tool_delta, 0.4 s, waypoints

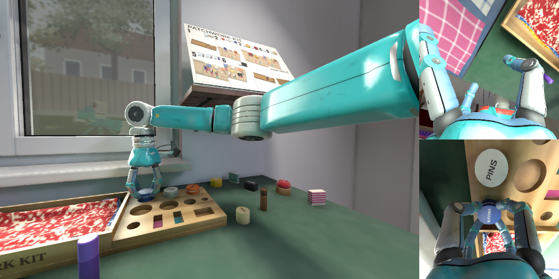R -181 161 393, 1 100 1, -40 2 -92, 35, tips 0 -24 122, 24 0 122, 0 24 123, -24 0 122. L -415 19 55, -1 100 0, -14 0 99, 67, tips 0 40 124, 96 0 109, 0 -40 123, -96 0 109. Base. Head -36 2. Camera 987, 0 4 100, 100 0 0

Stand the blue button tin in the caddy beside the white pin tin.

R500500504499499500486t500521489i470500483m500469482r530500483 L501500499498500500499t500500500i500500500m500500500r500500500 B500500500 E500501
